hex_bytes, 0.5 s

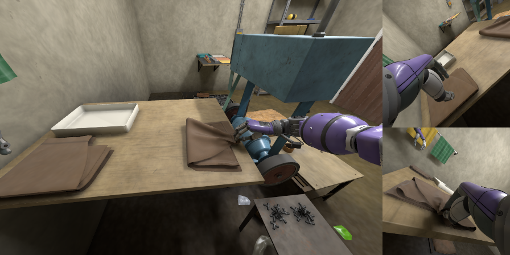R 211 386 421, -57 81 14, -79 -58 19, 0, tips 12 44 122, 17 55 125, 4 56 126, -13 50 121. L -422 212 166, 2 99 16, -13 16 -98, 40, tips 15 -19 125, 21 -74 125, 4 -74 125, -12 -75 122. Base. Head 0 37. Camera 421, 0 60 80, 100 0 0

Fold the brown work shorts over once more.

80580E811800800800EB67CF63E8B18089488627F38E08327FF8C8804800800800800800800948800800800800800800800800800800800800800800800800800
